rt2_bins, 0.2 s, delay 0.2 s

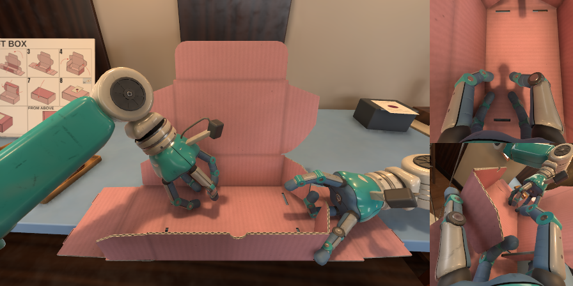R 383 -127 868, -5 97 -24, 100 5 1, 126, tips 0 -86 117, 48 0 123, 0 92 112, 17 0 83. L 419 30 863, 4 -50 -86, -70 -63 34, 40, tips 0 27 123, 26 0 123, 0 -26 123, -26 0 123. Base. Head 2 31. Camera 164 3 1127, 85 2 -52, 3 -100 0

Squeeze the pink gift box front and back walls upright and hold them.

0 128 128 128 128 128 128 0 128 128 128 128 128 128 128 131 126 131 128 120 128 128 128 128 128 128 162 128 128 128 128 128 128 128 127 128 128 128 128 128 128 128 128 128
